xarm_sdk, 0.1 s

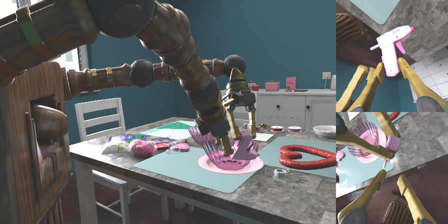R 570 75 942, 37 47 -80, 18 -88 -44, 30. L 640 109 957, 0 -36 -93, 98 16 -6, 30. Camera 368 -593 1152, 8 98 -16, 99 -9 -5
right.set_servo_cartesian([569.8, 74.6, 941.5, -151.3, -24.4, -1.5])
right.set_gripper_position(255)
left.set_servo_cartesian([640.3, 109.5, 957.2, -176.3, 21.0, 100.8])
left.set_gripper_position(257)

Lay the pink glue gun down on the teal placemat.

right.set_servo_cartesian([557.3, 44.4, 950.7, -157.9, -29.5, 3.6])
left.set_servo_cartesian([618.8, 134.6, 955.8, -179.1, 17.0, 95.5])
left.set_gripper_position(1)
